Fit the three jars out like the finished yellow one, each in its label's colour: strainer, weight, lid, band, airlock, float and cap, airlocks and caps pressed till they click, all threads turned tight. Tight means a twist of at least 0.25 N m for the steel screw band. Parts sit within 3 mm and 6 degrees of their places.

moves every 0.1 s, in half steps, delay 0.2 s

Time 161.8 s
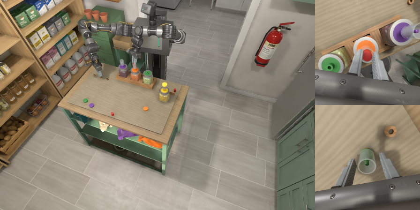C553 R358817580500600500439500579052e338725633 L446775570478597486448500585021e521696565

R503500500
L500500500500500500507
hold
hold
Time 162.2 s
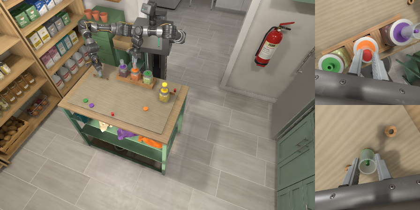C553 R358817580500600500439500579033e338725633 L446775570478597486448500585021e521696565

hold
R500498500 L501496502
R500484500 L503484500500498500500
R502466499 L506468498
R509448495 L522462492502496499500
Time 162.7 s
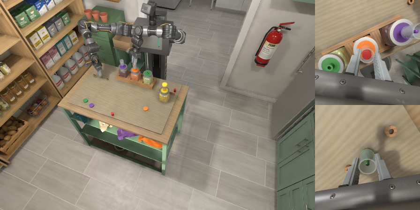C553 R358817580500600500439500579033e338725633 L446775570478597486448500585028e520696565

R517440486 L544466486502494496514
R539446463 L570494474503490495500
R562458441500502500500 L592522463505490493500
R580464428 L605542456506488492500
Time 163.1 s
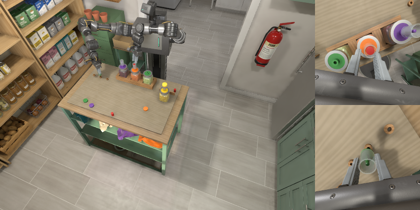C553 R359808579500600500439500579033e339721634 L450768569480597486446500584028e525692566

R589464423500504500500e562462419 L609544455506488495500e587522466
R593462427e569460421 L609544458505488493500
R597460435500502500500 L611542460505490493500
R599460443500502500500 L609544461505490493500e588514492
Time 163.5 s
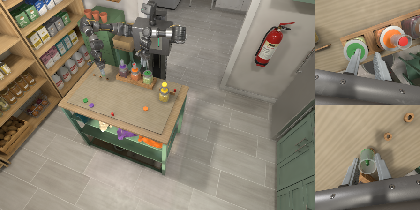C553 R374800566500600500440500580033e349714620 L469774560485598488439500579035e540696560

R603462448500504500500 L609544458505488493500e589512499
R608462457 L608542459505488493500e587520499
R612460464499502498500e582464458 L608542459506488495500e585534495
R614460475499502498500e586456468 L609544458506488495500
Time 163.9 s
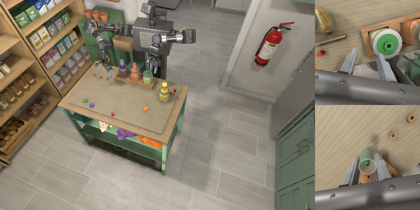C553 R394792554499600501442499582033e364707606 L491783552490599491433500574042e559700557

R616460484499504498500e584460472 L609544458505488493500
R617462494 L608544459505488493500
R616462503500502500500 L606546461506488492500
R614464512500502500500 L599558462508488493500
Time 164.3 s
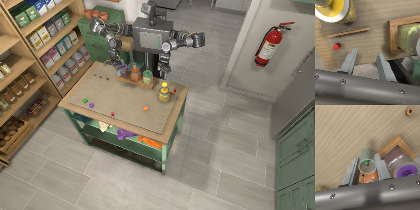C553 R416784548500600500444500583033e381700598 L513792544494600494427500569042e576707556

R615466519 L587568466506490495500
R614466525502502499500 L563576477505492496500
R614466531502502499500e581468504 L535574488502494496500
R612468535e586462513 L513556494500494497500
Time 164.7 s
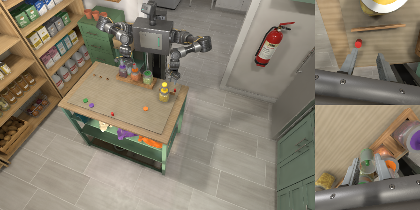C553 R440777550499600500445500584033e396695594 L533804536498600499422499563042e590717557

R607470537500502500500e580470513 L504534499
R595480534499504498500e566486503
R578494525 L498504501
R547514515
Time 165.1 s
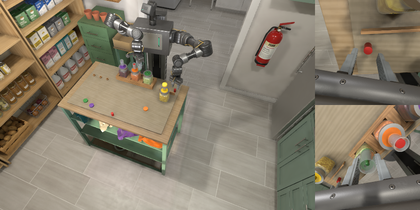C553 R462771556499600500446499584033e413689595 L538815534500600500420500560042e591724555

R522526507
R505524503
hold
hold
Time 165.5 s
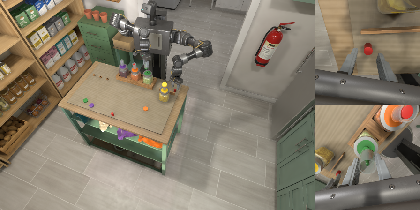C553 R474773560500600500447500585033e420691593 L538816534500600500420500560042e591725554

hold
R500500500
R502502499
R507510496
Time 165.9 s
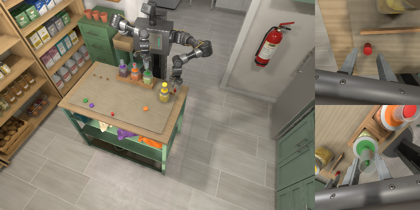C553 R474773560500600500447500585033e420691593 L538816534500600500420500560042e591725554

R512518495
R512524495
R506524498
R500522500
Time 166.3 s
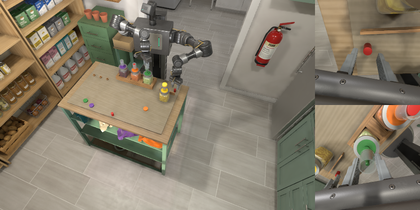C553 R475775559500600500447500585033e422692592 L538816534500600500420500560042e591725554

R497518500
R498512501
R500508500
hold
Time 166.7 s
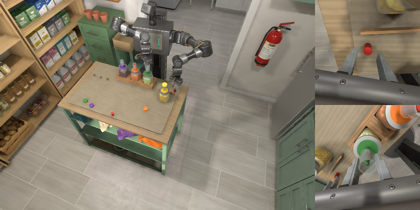C553 R476780559500600500447500585033e422695589 L538816534500600500420500560042e591725554

hold
hold
R500506500
R500514500
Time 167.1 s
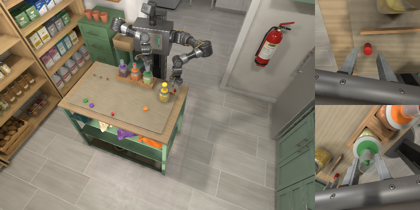C553 R476781559500600500447500585033e422696589 L538816534500600500420500560042e591725554

R500520500
R500522500
R500528500
R499530498
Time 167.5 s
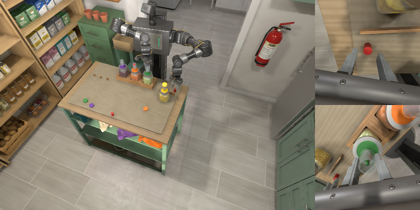C553 R476782559500600500447500585033e422696588 L538816534500600500420500560042e591725554

hold
hold
R500520500
R500510500
R500504500
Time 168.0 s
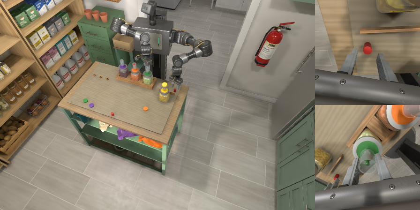C553 R476782559500600499448501585033e422697588 L538816535500600500420500560042e591725554

R500498500
hold
hold
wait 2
R500500500500500500513
